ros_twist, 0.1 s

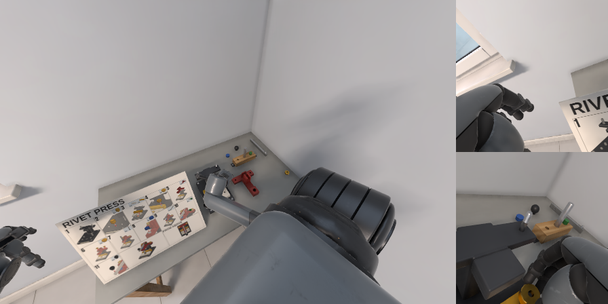R 447 -334 843, 19 4 -98, 26 -97 1, 23, tips 15 28 123, 25 68 124, 6 66 123, -13 40 62. L 557 267 1056, 0 -2 -100, -98 -18 0, 96, tips 17 13 122, 29 -106 123, 6 -107 125, -18 -107 121. Base. Head -44 47. Camera 108 -55 1547, 49 -48 -73, -70 -71 0

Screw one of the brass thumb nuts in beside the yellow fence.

right_twist: {linear: {x: -0.006, y: 0.001, z: 0.000}, angular: {x: 0.02, y: 0.01, z: 1.89}}
right_gripper: {position: 0.025}
right_thumb: {thumb_x: -0.001, thumb_y: -0.011, thumb_z: 0.003}
right_index: {index_x: 0.000, index_y: 0.000, index_z: 0.000}
right_middle: {middle_x: 0.000, middle_y: 0.012, middle_z: -0.004}
right_ring: {ring_x: 0.000, ring_y: 0.000, ring_z: 0.000}
left_twist: {linear: {x: 0.000, y: 0.000, z: 0.000}, angular: {x: 0.00, y: 0.00, z: 0.00}}
left_gripper: {position: 0.096}
left_thumb: {thumb_x: 0.000, thumb_y: 0.000, thumb_z: 0.000}
left_index: {index_x: 0.000, index_y: 0.000, index_z: 0.000}
left_middle: {middle_x: 0.000, middle_y: 0.000, middle_z: 0.000}
left_ring: {ring_x: 0.000, ring_y: 0.000, ring_z: 0.000}
cmd_vel: {linear: {x: 0.000, y: 0.000}, angular: {z: 0.00}}
head: {pan: 0.00, tilt: 0.00}
